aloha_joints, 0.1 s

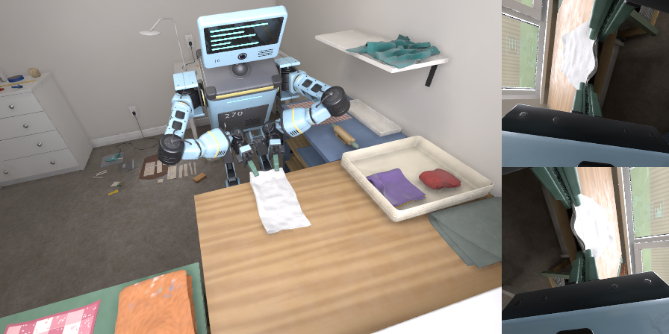R joints 113 23 -114 134 -1 -98 22, 469 -40 782, 90 19 -40, 41 0 91, 3. L joints 128 19 -127 136 4 -96 37, 468 54 783, 89 -20 -41, -41 1 -91, 3. Torso joints 283. Base. Camera 1275 -209 1488, -77 14 -63, 25 96 -8
[2.227, 0.327, -2.221, 2.382, 0.077, -1.677, 0.641, 0.02, 1.977, 0.402, -1.985, 2.347, -0.021, -1.718, 0.380, 0.02, 0.283, 0.000, 0.000, 0.000]

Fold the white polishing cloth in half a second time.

[2.289, 0.382, -2.120, 2.427, 0.265, -1.591, 0.595, 0.00, 2.018, 0.431, -1.867, 2.391, 0.190, -1.689, 0.339, 0.01, 0.283, 0.000, 0.000, 0.000]
